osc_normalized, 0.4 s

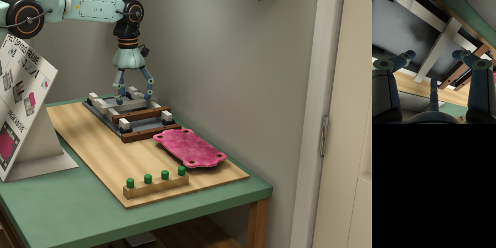R 692 146 74, 0 -6 -100, 0 -100 6, 84, tips 0 -50 147, 43 25 147, -43 25 147. Base. Camera -69 -1434 732, 48 79 -39, 86 -51 3

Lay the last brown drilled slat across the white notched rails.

[-0.025, -0.081, 0.131, 0.041, 0.001, 0.400, -0.17, 0.000, 0.000, 0.000, 0.000, 0.000, 0.000, 0.000, 0.000, 0.000, 0.000, 0.000, 0.000]
